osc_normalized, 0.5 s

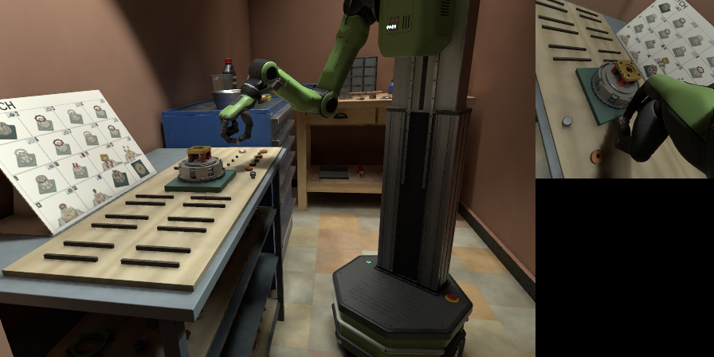R 586 -228 920, 0 0 -100, 97 -23 0, 1, tips 18 35 106, 19 57 107, 6 44 63, -10 42 56. Base. Camera 1144 553 1121, -62 -72 -31, -75 66 -5

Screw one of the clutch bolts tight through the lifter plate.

[0.626, -0.018, 0.200, 0.005, 0.005, 0.052, 1.00, 0.000, 0.000, 0.000, 0.000, 0.000, 0.000, 0.000, 0.000, 0.000, 0.000, 0.000, 0.000, 0.000, 0.000, 0.000]
